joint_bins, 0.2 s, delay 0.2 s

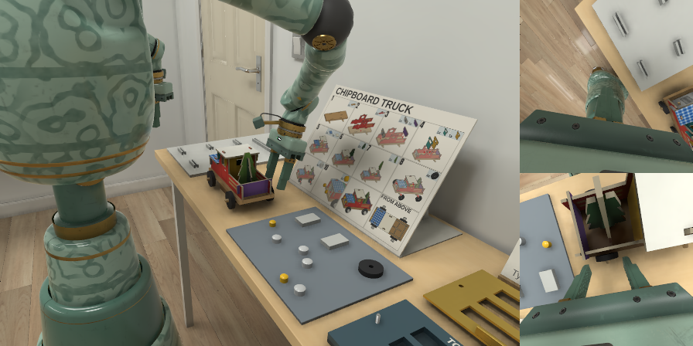R joints 71 35 -114 78 116 -68 83, 392 -217 57, -27 12 -95, 41 91 0, 57. L joints 46 46 -74 118 88 -109 -57, 333 191 145, 0 2 -100, 34 -94 -2, 0. Torso joints 465. Base. Camera -312 -755 450, 71 59 -39, 64 -77 0

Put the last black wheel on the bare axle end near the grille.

133 159 114 167 61 141 169 133 128 128 128 128 128 128 128 1 128 128 128 128
